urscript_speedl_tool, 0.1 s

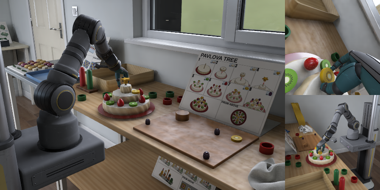R -98 415 1364, 14 98 -11, 61 0 79, 21, tips 13 17 105, 13 64 106, 6 37 54. Base. Camera 515, 0 32 95, 100 1 0

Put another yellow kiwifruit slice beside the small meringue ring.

speedl(in_tool([0.000, 0.000, 0.000, 0.00, 0.00, 0.00]), a=5)
rq_move(161)
set_thumb([0.000, 0.000, 0.000])
set_index([0.000, 0.000, 0.000])
set_middle([0.000, 0.000, 0.021])
set_base([0.000, 0.000, 0.00])
